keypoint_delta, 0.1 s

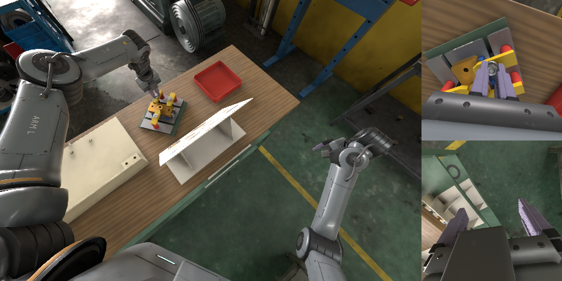R 475 650 168, 0 100 0, 36 0 -93, 94. L -284 675 518, 0 100 0, 73 0 69, 16. Base. Camera 776, 0 93 36, 100 0 0

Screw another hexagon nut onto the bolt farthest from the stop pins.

R500500500 L500500499493500481507500519 B500500500
